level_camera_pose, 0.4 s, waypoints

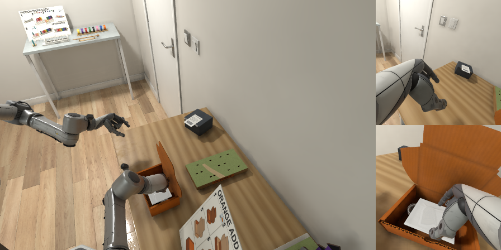R -166 867 588, -12 95 28, 93 1 38, 45, tips 12 9 134, 16 91 135, 7 48 68, -11 46 61. L -336 758 847, 75 64 -13, -16 0 -99, 31, tips 13 -18 134, 16 -83 135, 7 -48 80, -11 -43 71. Base. Camera 908, -3 66 75, 100 4 0
R459717397488595528593501538045t500500500i500500500m500500500r500500500 L416690462575564487484500401031t500500500i500500500m500500500r500500500 B500500500

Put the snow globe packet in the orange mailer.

R459717397488595528593501538044t500499500i500503500m500501508r500497507 L416690462575565487484500401031
